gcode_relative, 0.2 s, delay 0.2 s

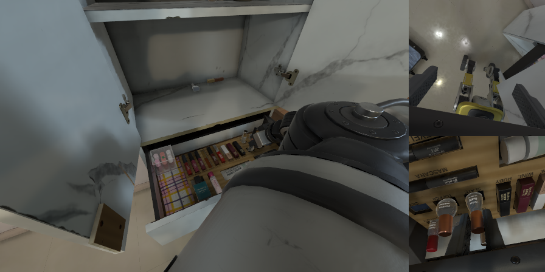R 190 -500 875, 45 -23 -86, 46 89 0, 19. L 385 165 1270, 0 -2 -100, 9 -100 2, 110. Base. Head -50 45. Camera 92 -62 1313, 45 -54 -71, -77 -64 0

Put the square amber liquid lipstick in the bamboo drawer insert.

T1 G91 G1 X0.0 Y0.0 Z0.0 A0.0 B0.0 C0.0 S30.7
